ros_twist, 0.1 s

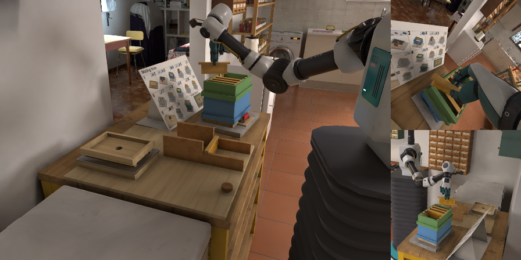R 446 -636 309, -1 -6 -100, 8 -100 6, 10, tips 14 33 124, 23 59 125, 6 59 125, -10 43 56, -22 41 51. Base. Camera 363 640 572, 11 -90 -42, -99 -13 1

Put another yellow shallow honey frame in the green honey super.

twist: {linear: {x: -0.120, y: -0.170, z: -0.022}, angular: {x: 0.01, y: -0.04, z: -0.66}}
gripper: {position: 0.000}
thumb: {thumb_x: 0.000, thumb_y: 0.000, thumb_z: 0.000}
index: {index_x: 0.000, index_y: 0.000, index_z: 0.000}
middle: {middle_x: 0.000, middle_y: 0.000, middle_z: 0.000}
ring: {ring_x: 0.000, ring_y: 0.000, ring_z: 0.000}
little: {little_x: 0.000, little_y: 0.000, little_z: 0.000}
cmd_vel: {linear: {x: 0.000, y: 0.000}, angular: {z: 0.00}}
